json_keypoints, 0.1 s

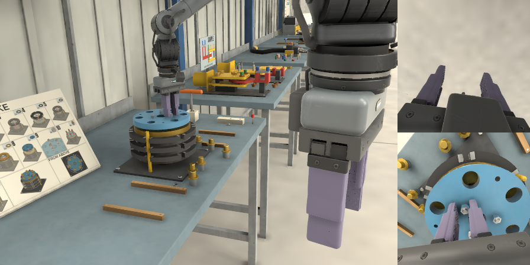R 29 -625 184, -1 0 -100, 98 -21 -1, 22. L 600 129 332, 0 0 -100, -100 -9 0, 64. Base. Camera 927 234 523, -73 -60 -32, -63 78 -3
{"right": {"points": [29.4, -624.9, 303.5, 8.4, -620.7, 183.6, 49.1, -629.4, 183.4]}, "left": {"points": [599.3, 129.5, 451.6, 557.7, 125.7, 331.5, 641.4, 133.1, 331.7]}, "base": [0.0, 0.0, 0.000]}

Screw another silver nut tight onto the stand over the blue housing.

{"right": {"points": [30.0, -625.7, 303.5, 5.4, -621.4, 183.7, 53.2, -630.3, 183.4]}, "left": {"points": [599.3, 129.4, 451.8, 557.8, 125.6, 331.7, 641.4, 133.0, 331.9]}}
